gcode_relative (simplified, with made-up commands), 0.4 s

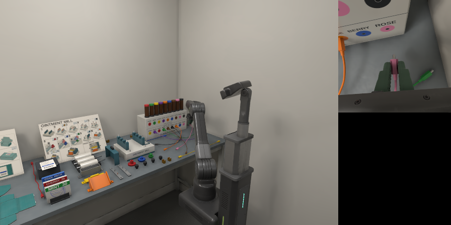R 687 -441 87, 45 -4 -89, -10 -100 0, 12. Base. Camera -720 867 732, 77 -58 -27, -60 -80 -1

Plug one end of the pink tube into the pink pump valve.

G91 G1 X21.9 Y0.3 Z-16.3 A0.1 B0.0 C5.9 S0.2
